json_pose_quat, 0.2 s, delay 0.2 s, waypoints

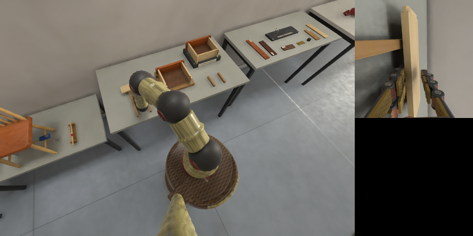R 836 -57 40, 92 -26 -31, 29 -9 95, 29. Base. Camera 29 152 993, 33 -28 -90, -64 -77 0
{"arm": {"position": [0.836, -0.057, 0.040], "rotation": [0.470, 0.646, 0.486, 0.355], "gripper": 0.029}, "base": [0.000, 0.000, 0.000]}

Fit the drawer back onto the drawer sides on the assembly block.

{"arm": {"position": [0.835, -0.057, 0.040], "rotation": [0.472, 0.646, 0.483, 0.355], "gripper": 0.000}, "base": [-0.001, 0.001, 0.000]}
